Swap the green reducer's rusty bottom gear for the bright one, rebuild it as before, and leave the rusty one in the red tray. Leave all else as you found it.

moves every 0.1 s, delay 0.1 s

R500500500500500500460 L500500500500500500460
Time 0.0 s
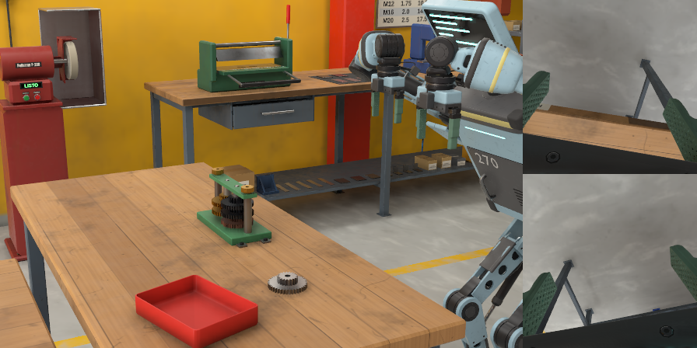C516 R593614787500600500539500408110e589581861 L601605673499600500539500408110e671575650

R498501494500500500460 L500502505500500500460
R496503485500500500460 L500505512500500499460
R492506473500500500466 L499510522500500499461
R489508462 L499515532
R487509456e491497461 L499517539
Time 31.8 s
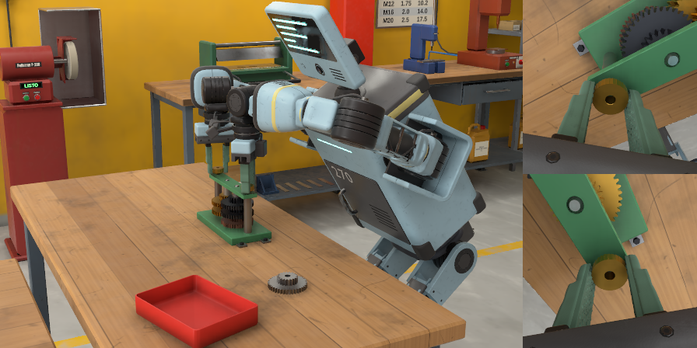C516 R469634714500600500405500470030e463589790 L489633673501600500518500598030e546582622

R498499499499445500500 L496500499499446501500e504487505
R498499499500446500500 L496500499499446501500e503487506
R498499499500446500500 L496500499499446501500e503486507
R498499499499446500500 L496500498499446500500e503487507
R498499499500445500500 L497499498498445500500e503486508
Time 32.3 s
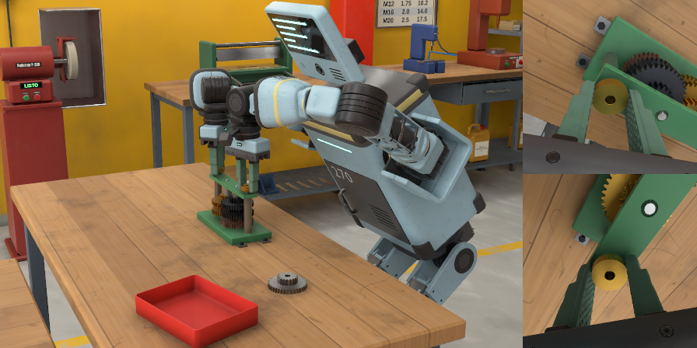C516 R469634714500600500466500406030e461594790 L489633673500600501433500574030e548575625

R498499499500445500500 L497499498498445500500
R498499500499446500500e499504501 L497499498498446500500
R498499500499446501500 L498499498499446500500
R498499500500453501500 L498499498499453500500e504485511
R498499500500473500500 L498499498499474499500
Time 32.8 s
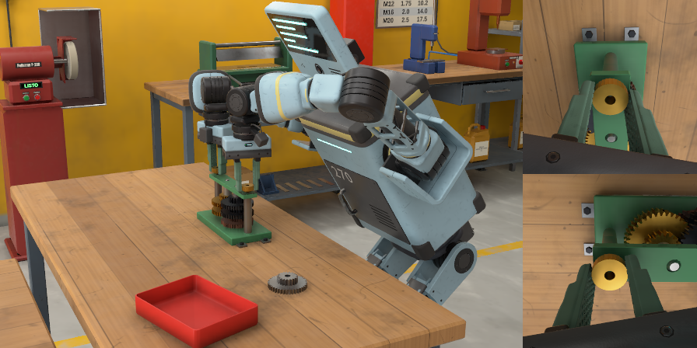C516 R469634714500600500571500430030e460597789 L488633673500600501404500471030e551568629

L499499498499492499500
hold
hold
R498499500500500500512 L499499498499500500512
hold
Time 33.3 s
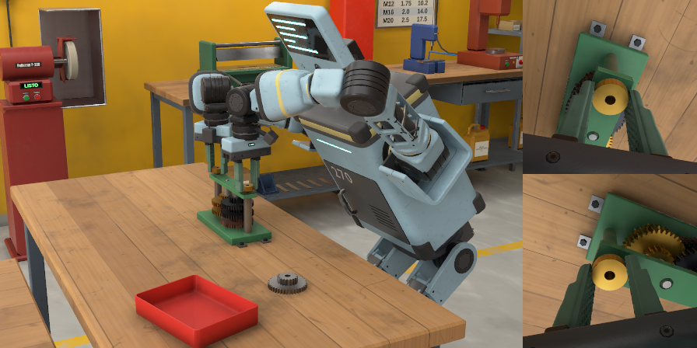C516 R469634714500600500586500449030e460598788 L488633673500600500414500449030e551565631

hold
R499500500
R500500500500507500500e501493502 L500501500500507500500e497507495
R500500500500527500500e503484505 L500501500500528500500e492525484
R500500500500546500500 L500500500501546500500e491531482
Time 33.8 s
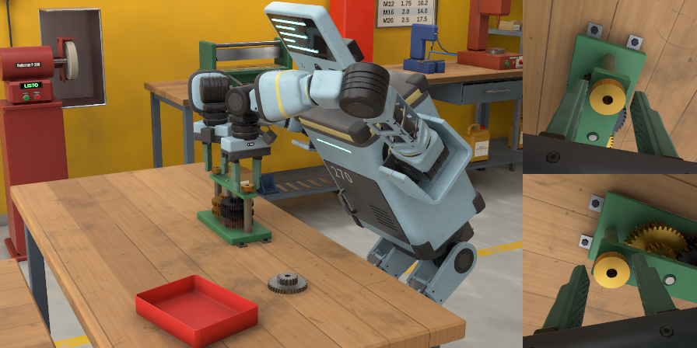C516 R468634714500600500580500441042e460597788 L488632673500600500409500458042e551566630

R500501499500553500500 L500500499501553500500
R500500500500554500500e503489502 L500500500500554500500
R500499500500554500500 L500500501500554500500
R500500500500554500500 L500500500500553500500
R500501500500554500500 L500501499500554500500
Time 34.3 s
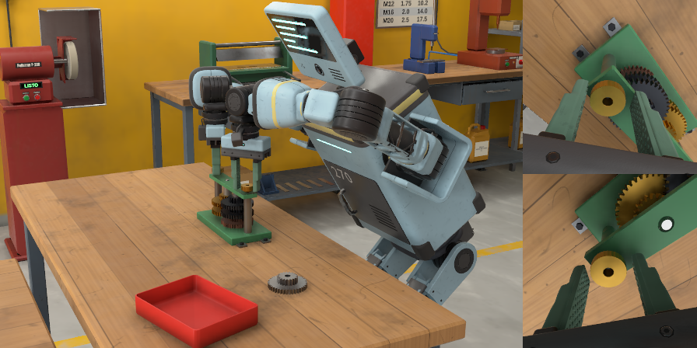C516 R468634714500600500494500400042e462590790 L488632673500600500416500554042e547578624

R500500500500554500500e503490502 L500501500500554500500e497510497
R500499500499554500500 L500500500500554500500
R500500500500554500500 L500499501501554500500
R500500500500553500500 L500500500501552500500e498507498
R500500500500552500500 L500501500500551500500e499502500
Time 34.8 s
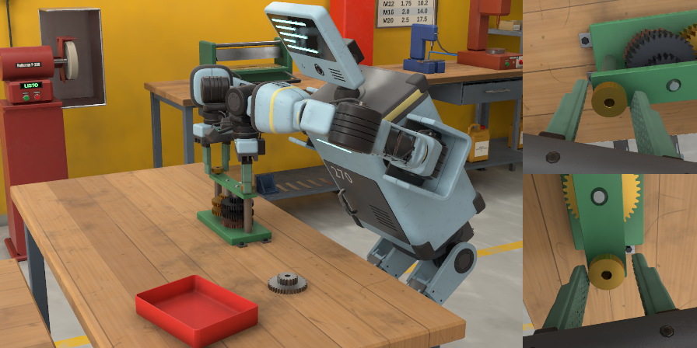C516 R468634714500600500412500453042e463586791 L488632673500600500501500600042e545584621

R500500500500552500500 L500500500500553500500
R500500500500553500500 L500500500500554500500
R500500500500553500500 L500500500501553500500e497507499
R500500500499554500500 L500500500501554500500
R500499500500554500500 L500500500500554500500
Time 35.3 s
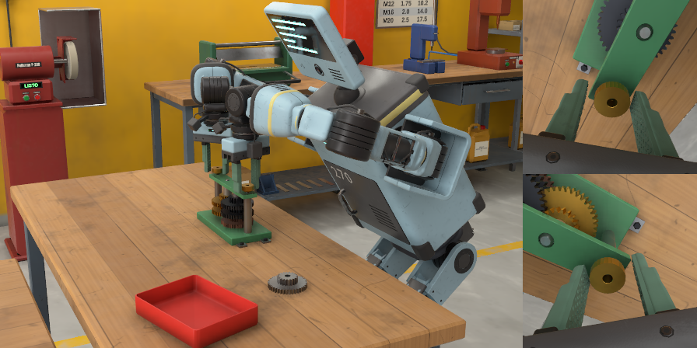C516 R468634714500600500413500549042e465581791 L488632673500600500585500553042e544588621

R500500500500554500500 L500501500500554500500
R500500500500554500500 L500501500500554500500
R500500500500553500500e507487500 L500500500500553500500e498506500
R500500500500553500500 L500500500500553500500
R500500500499554500500 L500500500501554500500
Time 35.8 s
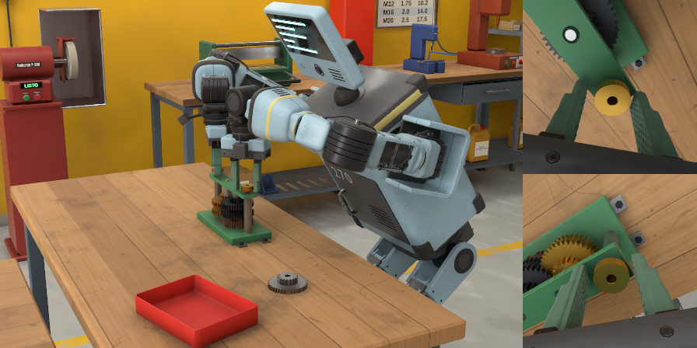C516 R468634714500600501497499600042e468575791 L488633672500600500589500455042e542593620

R500500500499554499500e508486499 L500500500501554499500
R500500500500553499500 L500500500500554500500
R500499500500553500500 L500500500500554500500e498506500
R500500500500549500500 L500501500500548500500e500500500
R500500500500529500500 L500500500500528500500
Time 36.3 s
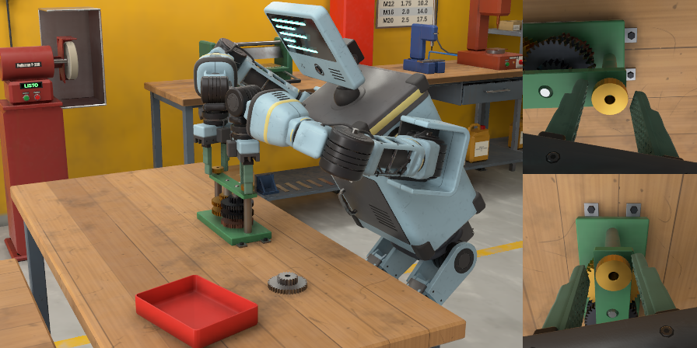C516 R468634714500600500583500556042e473568791 L488633672500600500509500400042e541598620

R500500500500510500500 L500500500500510500500
hold
R500500500500499500460 L500500500500500500460
R500500500500499500460 L500499500500499500460
R500500500500500500463 L500499500500499500466
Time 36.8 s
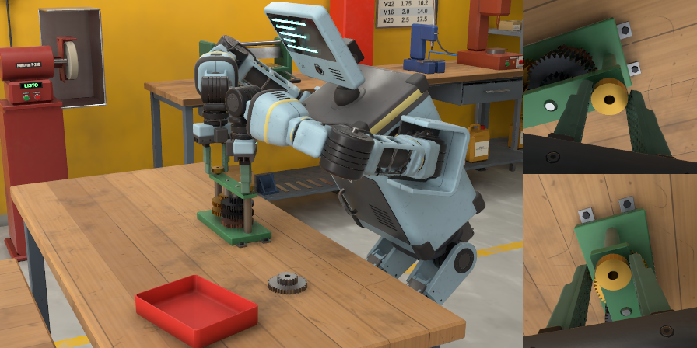C516 R469634714501600500591499541032e474566790 L488633673500600500492500400031e541597620

L500499499500500500500
R497500499500495500500 L500499500500495500500e504492499
R498500499500475500500e484523503 L500499499500475500500e507481502
R497500499500456501500e479532504 L500499499500456500500
R497500499499448500500 L500499500499448500500
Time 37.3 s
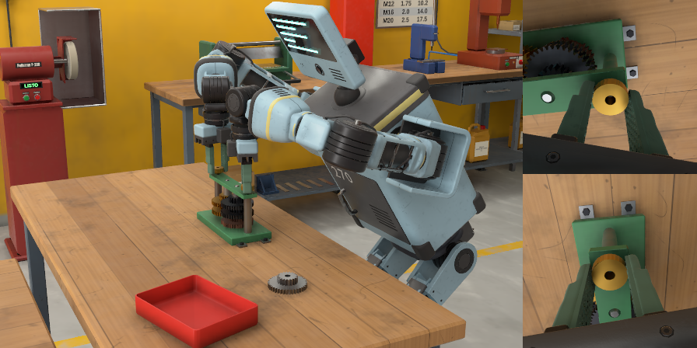C516 R469634714501600501578499562031e472570791 L488633673500600500517500401030e542593620

R497500499499446500500 L500499500499446500500
R497500499499445501500 L500499500500446500500e503489502
R497500499499445501500 L499499501500446500500
R497500499499445501500 L499499501500446500500
R497500499499446501500e496509500 L499499501500446500500e503488503
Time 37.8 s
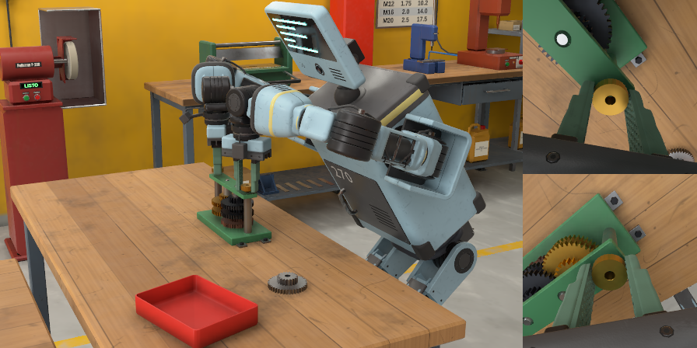C516 R469634714500600501488499599030e466580791 L488633672500600500593500463030e544588620

R497500499499447501500 L498499501500448500500
R497500499499447500500 L498499501499448500500
R497500499499448500500e497508499 L498499501499448500500
R497500499499449500500e499503500 L498499501500449500500
R497500499499447501500 L497499501500448500500
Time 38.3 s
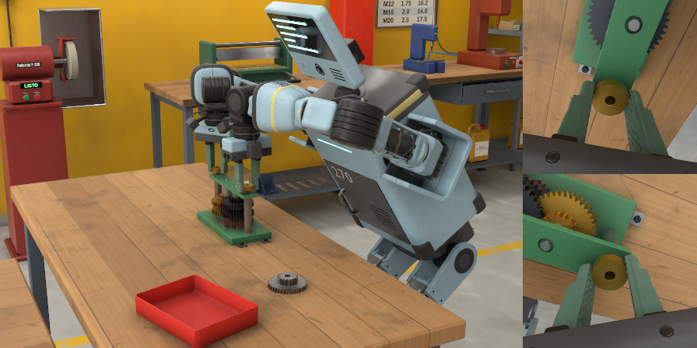C516 R469634714500600501415500553030e464585791 L488633672500600499587500550030e546583622

R497500499499445501500 L497499500500446500500
R497500499499445500500e497509499 L497499500500446501500
R497500499499446500500 L497499500499447501500
R497500499500446500500 L497499500499446501500
R497500499500446500500 L497499499499446501500
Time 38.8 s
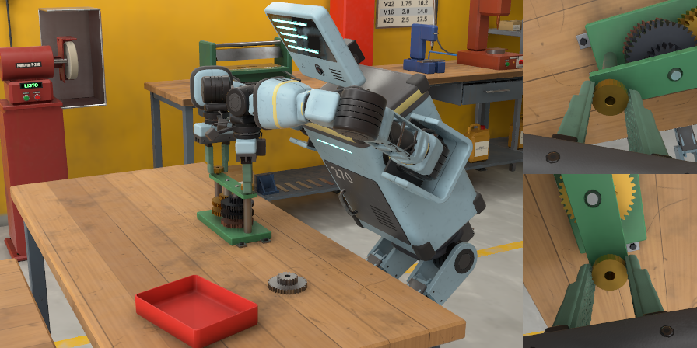C516 R469634714500600500415500448030e462589790 L489633673501600500495500600030e547578624

R497500499499446500500e498507499 L497499499499446500500e503486507
R497500499499445500500 L497499499499446500500
R497500499500446500500 L497499499498447500500
R498500499500445501500 L497499499498446500500e504484510
R498500499499446501500 L498499498499446501500
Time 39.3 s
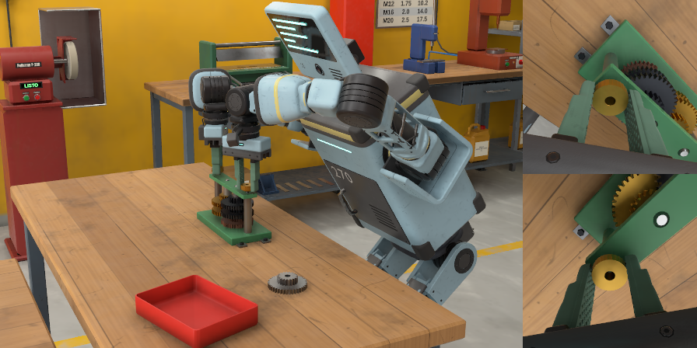C516 R469634714501600500500500400030e461594789 L488632673501600500412501548030e549571627

R498499500499448500500e499504500 L498499498499448501500
R498497500500466500500 L498498498500466500500
R498495500500487501500e502492499 L498495498
R498496499 L499496499e500501499
L500498501499500500500e499503498
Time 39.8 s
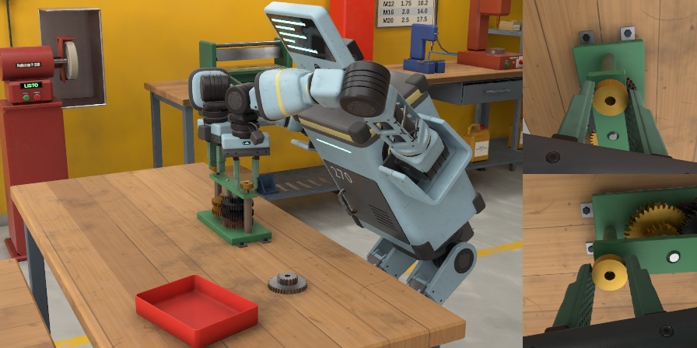C516 R468633714500600500557500418030e461595789 L488631672500600501401500489030e551565630

Le499502499
L500500500500500500500
R500499501500501500500 L500499499500501500500
R497495505500507500500 L503496497500507500500e502505494
R492491511500513500500 L506492493500514500500e504512486
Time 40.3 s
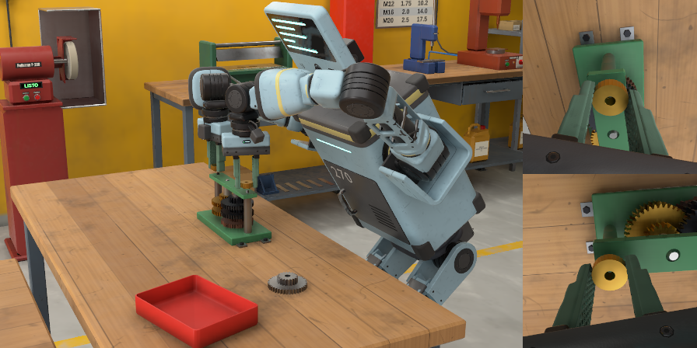C516 R468632715500600500556500417030e461594789 L488630672500600500400500491030e551566630

R484493521500517500500 L512493484501517500500e509519477
R476497531500518500500 L518498476501518500500e516524470
R472504536500518500500 L522506471500518500500e519528469
R471509537500517500500 L523512469499517500500
R472516537501517499500 L522519470500517499500
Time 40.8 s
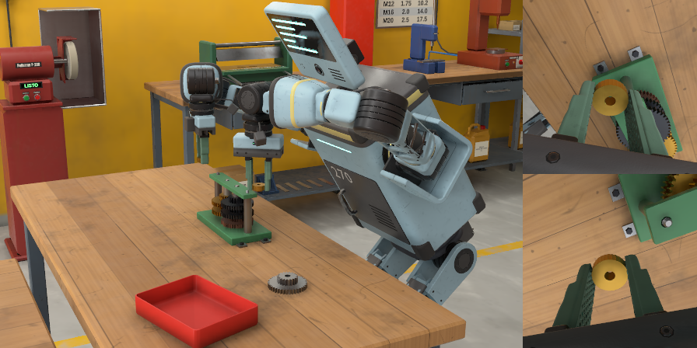C516 R457631729500600499526499404030e461594802 L496630661500600500403500523030e557577617

R473521536501518500500 L521523472500518499500
R473524534500518500500 L520526473500518500500
R474524534500518500500e506511529 L520525473500518500500
R474524534500517500500e507510527 L520525474500517500500
R474524534500517501500e508510526 L519526475500517500500
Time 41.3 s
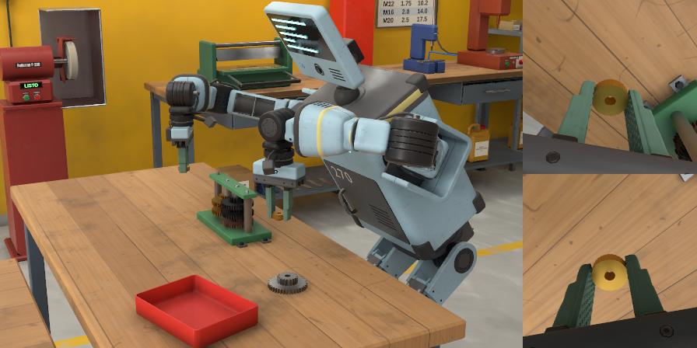C516 R442643749500600500493500400030e464602820 L507643645500600500416500554030e571589605

R475525533500518500500 L517526477500518500500
R476524531500518500500 L514525480500518500500
R480525524500517500500 L510524486500517500500
R486526518500517500500 L507523492500517500500
R492524510500518501500 L504520496500518500500
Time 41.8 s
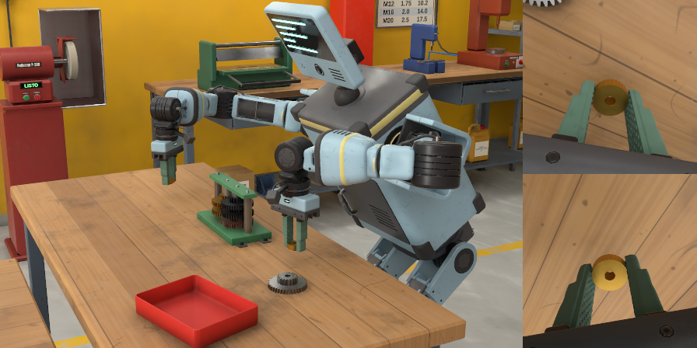C516 R430657765501600500460500408030e468608831 L515657634500600500439500579030e583599599

R497521504500517501500 L502516498500517500500e501505499
R500515501500511500500 L500511500500511500500e499500500
R500509500 L499507500
R500505500
R500502500500500500519 L500501500500499500519
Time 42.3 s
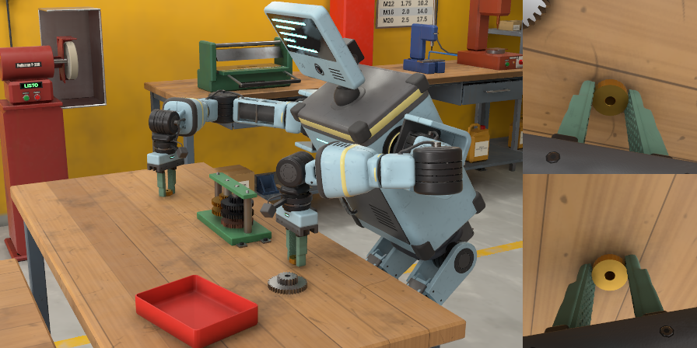C516 R429666767500600500442500418030e468612833 L516664634500600500456500590030e584601599

hold
L500500501500500500500
hold
R500499500500500500508 L500499500500501500500
R501491499500502500500 L500497500500507500500
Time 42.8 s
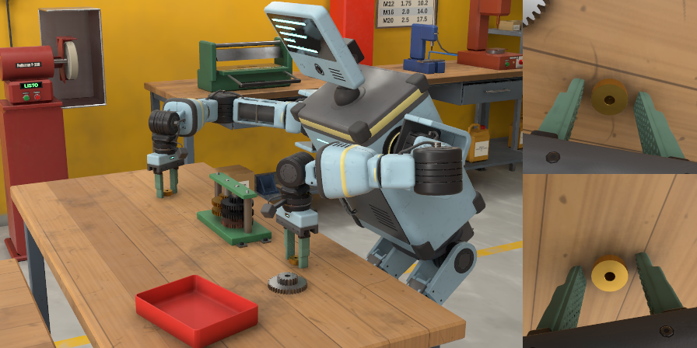C516 R429666767500600500442500418056e468612833 L516664634500600500456500590049e584601599

R502481498500505500500 L500493500500513500500
R506471491500507500500 L500489500500517500500
R512465482500507500500 L500487499500517500500
R519466472500507500500e493483482 L500483499500517500500e502498500
R524471465500507500500e492483477 L499480500501517500500e502492501
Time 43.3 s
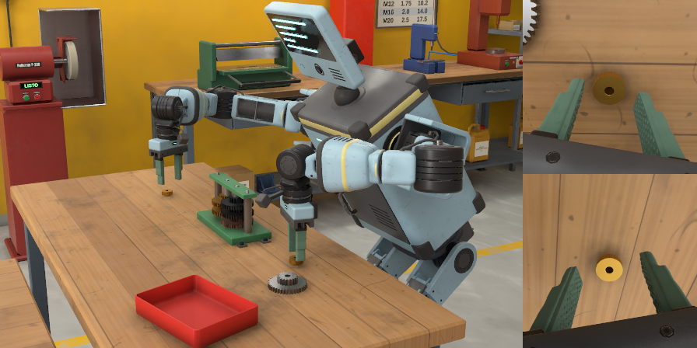C516 R433652761500600500434500425057e467608831 L516659634500600500481500598049e584601599

R526475463500506500500e492484474 L498478500501517500500
R526477462500506500500 L497476500500517500500
R527477462500507499500 L496475499500518500500
R527476462500507499500 L495475498500517500500
R526476462500507500500 L494477499500517500500
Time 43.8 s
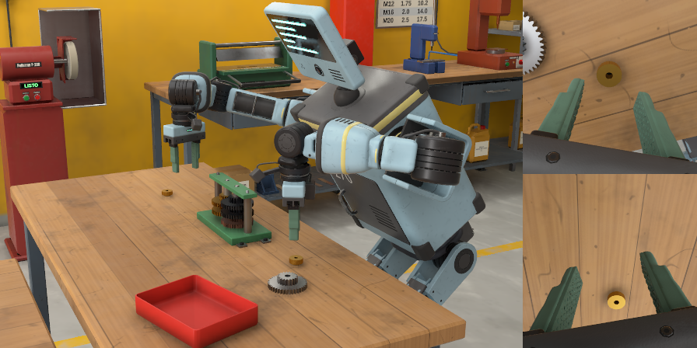C516 R447639740500600500425500434057e463599816 L514646633500600500515500599049e584596600

R526477462500507500500 L493479499500517500500
R527481461500507500500e500483463 L493480499500517500500
R528486460500507500500e502484462 L493482499500517500500
R529491459499507500500e504486461 L493483499500517500500
R529496458499506500500 L494485498500517500500
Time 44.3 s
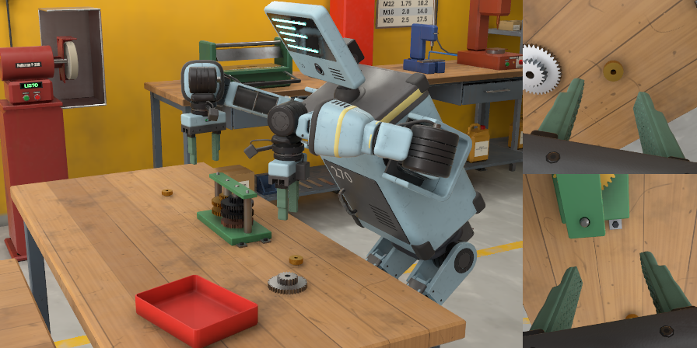C516 R462628718500600500416500445057e462590796 L510635633500600500546500589049e580592601

R528499458500506500500 L494487499500517500500
R528501459500507500500 L495488499500517500500
R525507464500506500500 L496490499500517500500e495494503
R520512471499505500500 L496492500500517500500
R512518482 L496493500500517500500
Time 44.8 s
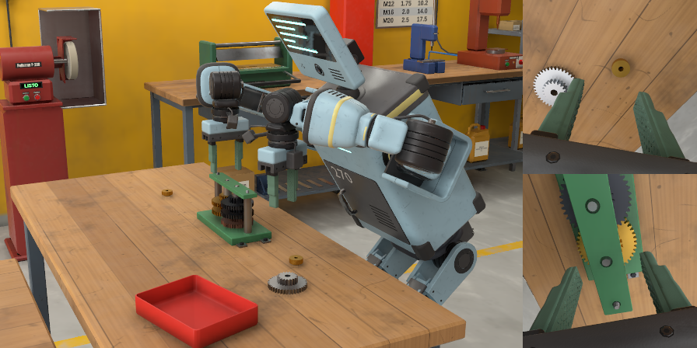C516 R476630697500600501411500455057e466587774 L508628632500600500572500569049e577590603

R505520492 L497495500500517500500
R501517498 L498496500500518500500
R500511500 L499497499500517500500
R500505500 L500499499500510500500
R500502500
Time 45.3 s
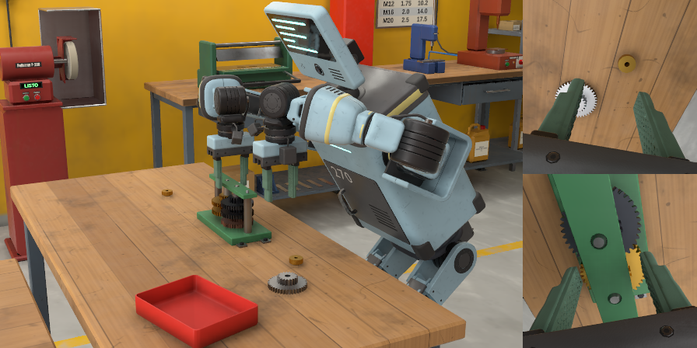C516 R478638693500600500410499457057e466591769 L506626632500600500590500543049e575590603

hold
R500500500500500500460
R500500500500500500460
R500500500500500500460
R499500500500500500462 L500500500
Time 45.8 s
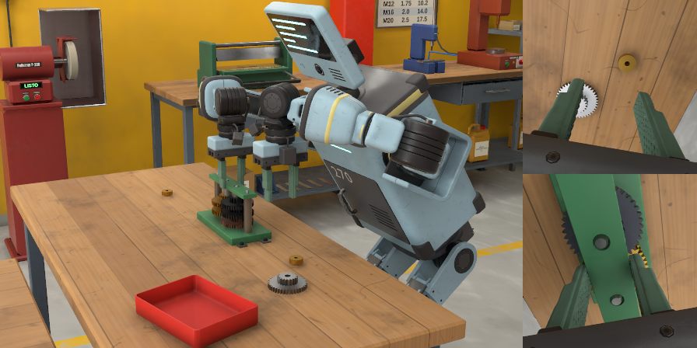C516 R479638694500600500410500457038e466591769 L507626632500600500591500542049e575590603

R499499500
R499491500
R499481500
R499477500
R499480500
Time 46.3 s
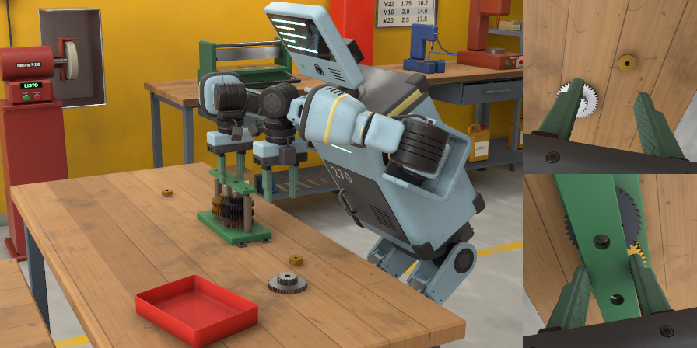C516 R478634694500600500410500457038e466590769 L507626632500600500591500543049e575590603

R500486500
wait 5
L501500500
hold
hold
R497498509 L497500509500500500490
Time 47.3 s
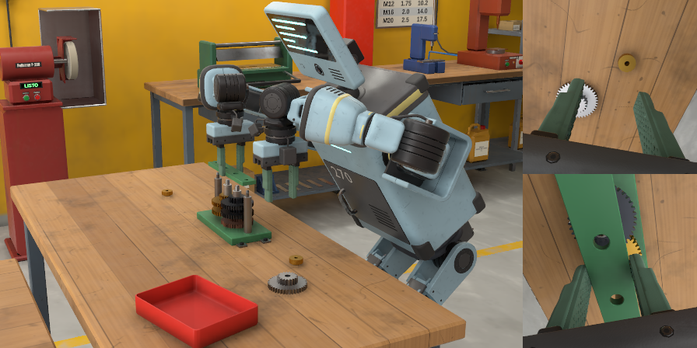C516 R478630694500600500410500457038e467587769 L507626632500600500591500543049e575590603

R493498519e495497520 L492500518
R488498531e492499531 L486500529e480491509
R485498540e491502539 L482499537e474489513
R483498545e492504544 L480500542e469489516
R482498547e494504546 L479500544e467491519
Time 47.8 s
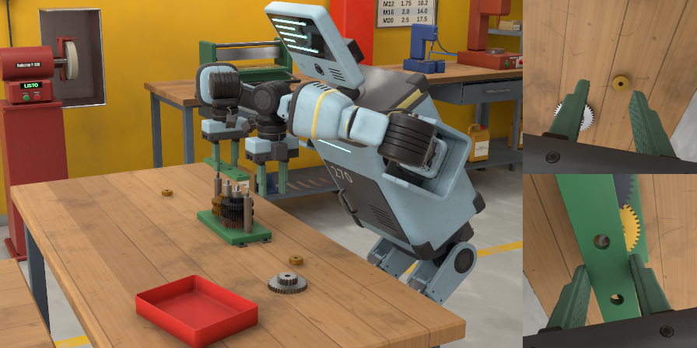C516 R474630706500600500410500457038e464587782 L501626644500600500591500542039e567587607

R482498547e497505547 L479500545e467491521
R482498547e500506546 L480501544e468492523
R483498547e503506547 L479500544
R483499546 L479500544
R483506545 L480504542
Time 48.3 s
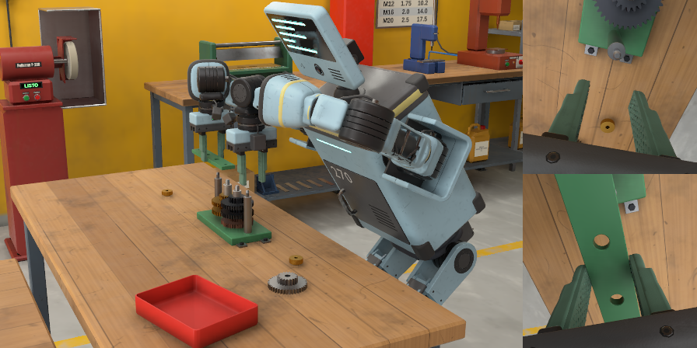C516 R464630732500600500410500456038e463591808 L490626668500600500591500543039e549582620

R484515542 L482509538
R486527534 L487517528
R489536527 L492523518
R492540522e507519524 L497524508
R493539519e507516520 L499520502
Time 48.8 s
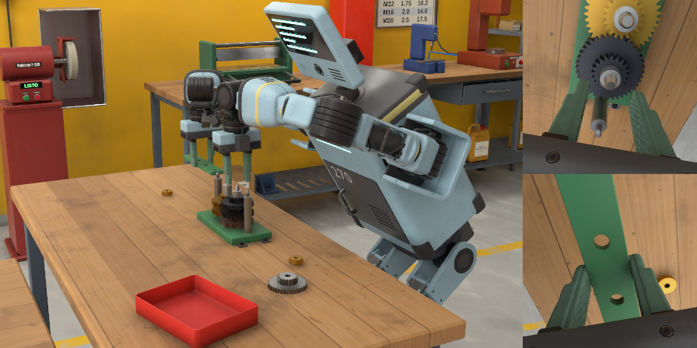C516 R456642753500600500410500456038e467601828 L482633686501600500591500542039e536584632

R495535515e506515516 L501514500
R496532511e504512511 L500509500500500501461
R498526506 L500504500
R499520502 L501501499
R500513500
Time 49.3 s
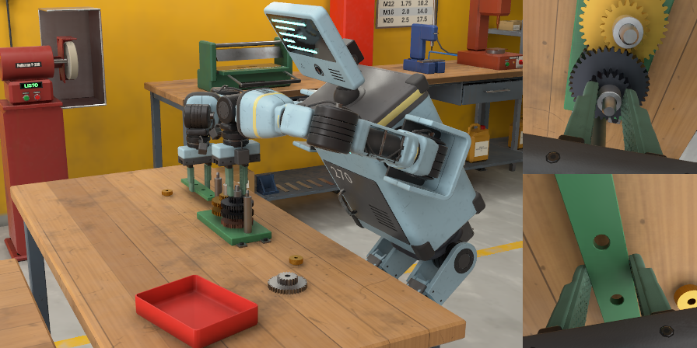C516 R454661760500600500410500456038e470609836 L481640687500600500591501542021e535587631

R500508500
hold
R501501500500500500520 L501499500
L501493500
L500484500e502490503
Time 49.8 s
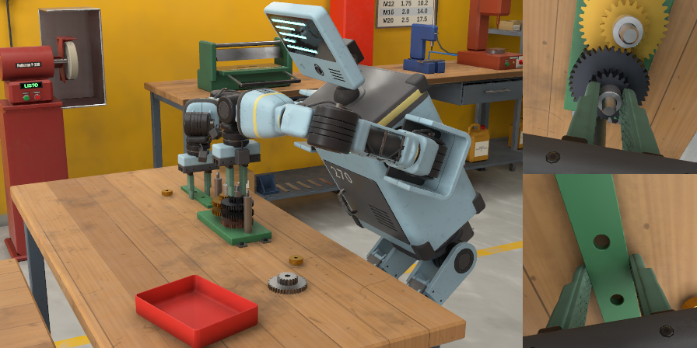C516 R453666761500600500410500456039e470611836 L481640687499600500591501543021e535587631

L500477500e503487504
R501500500 L501474500e503488504
R500494500 L501480500e502492503
R500486500 L499487499e501494503
R500478500 L499494500e500497502
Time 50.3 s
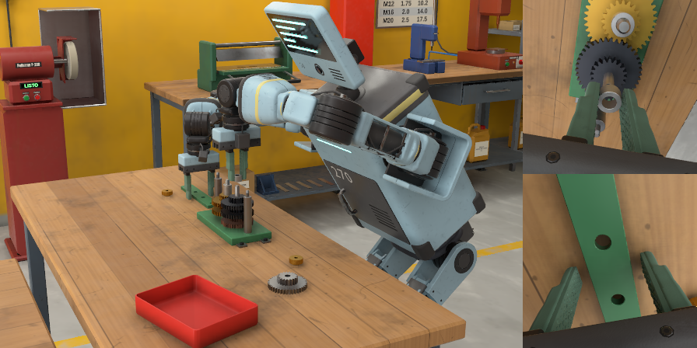C516 R454665760500600500410500456058e470610836 L482629687499600500591501542021e536582633

R500474500 Le500499501
R500478500
R500487500
R500494499 L500500500
R500498500
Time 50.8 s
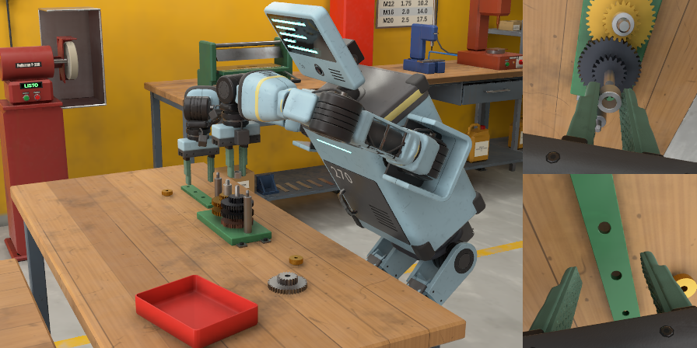C516 R454654760500600500410500456058e470607836 L482628687500600500591500542021e536581633

hold
hold
R503495493500500500482 L507500494
R506489484 L515500487
R510482474 L524499479
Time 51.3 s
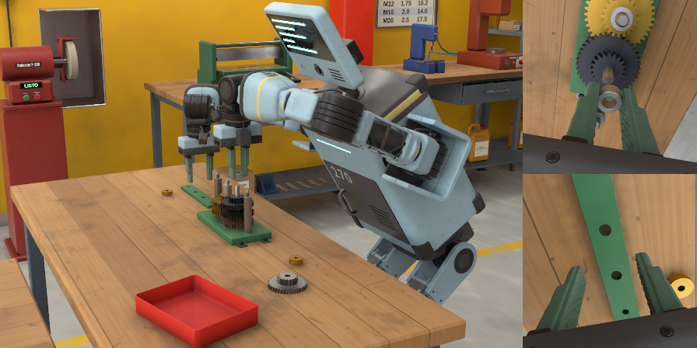C516 R454652759500600500410500457042e469606835 L484628685499600500591501542021e537581632

R512477467 L531499474
R514474464e489481465 L535501471e533502470
R515473463e491478463 L536505470e535504471
R515472462 L535514472e534509473
R515473461 L532524475
